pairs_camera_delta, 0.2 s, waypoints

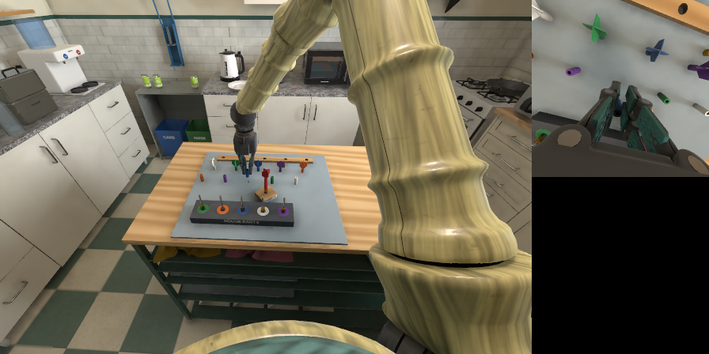R -74 -38 865, 0 75 66, 100 2 -3, 12. Base. Head -23 41. Camera 635, 0 -75 -66

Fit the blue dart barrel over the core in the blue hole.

position x=-2 y=+8 z=-58 rotation rx=-0.4 ry=+0.0 rz=-0.1 grip=-12 | base forward=+0 left=+0 turn_left=+0.0
